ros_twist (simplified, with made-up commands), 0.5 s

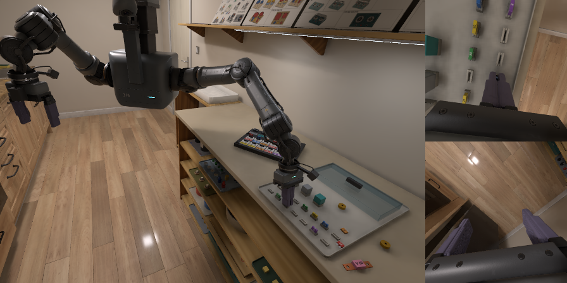R 566 -113 279, 0 0 -100, 0 100 0, 94. L 510 719 29, 20 14 -97, 57 -82 0, 4. Base. Camera 1123 503 572, -88 -9 -47, -13 99 5

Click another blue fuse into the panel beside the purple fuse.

right_twist: {linear: {x: 0.000, y: 0.000, z: 0.000}, angular: {x: 0.00, y: 0.00, z: 0.00}}
right_gripper: {position: 0.094}
left_twist: {linear: {x: -0.049, y: 0.013, z: 0.068}, angular: {x: -0.01, y: 0.01, z: 0.08}}
left_gripper: {position: 0.000}
cmd_vel: {linear: {x: 0.000, y: 0.000}, angular: {z: 0.000}}
